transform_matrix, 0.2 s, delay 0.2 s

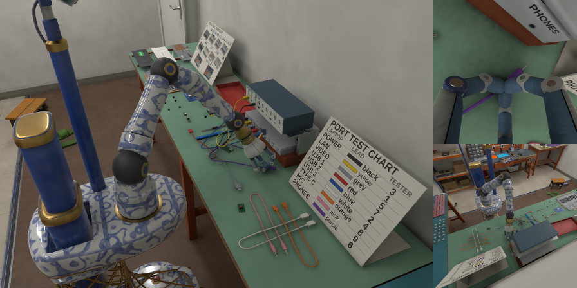R 593 73 814, 47 -25 -85, -4 -96 27, 0, tips 0 -7 133, 5 3 132, -7 5 133. Base. Camera 26 -916 1722, 27 77 -57, 94 -35 -3
matrix: 0.883 -0.040 0.467 0.593 0.090 -0.963 -0.253 0.073 0.460 0.266 -0.847 0.814; gripper: 0.000; thumb: 0.000 -0.007 0.133; index: 0.005 0.003 0.132; middle: -0.007 0.005 0.133
base: 0.000 0.000 0.000

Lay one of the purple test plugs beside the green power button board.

matrix: 0.884 -0.040 0.467 0.593 0.090 -0.963 -0.253 0.073 0.460 0.266 -0.847 0.819; thumb: 0.000 0.000 0.129; index: -0.003 -0.002 0.126; middle: 0.002 -0.001 0.126
